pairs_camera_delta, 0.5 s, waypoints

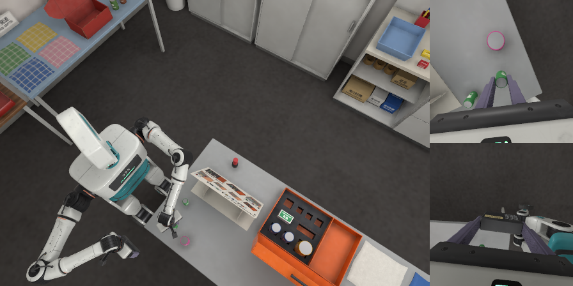R -439 528 1367, 2 40 92, -76 -58 27, 104. L -233 466 1528, 2 41 91, -80 55 -23, 32. Base. Camera 1675, -2 -40 -92

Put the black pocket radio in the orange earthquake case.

R: position x=+0 y=+0 z=+0 grip=-10 | L: position x=+3 y=-190 z=-26 rotation rx=+0.0 ry=-2.6 rz=-5.3 grip=-32 | base forward=+0 left=+0 turn_left=+0.0
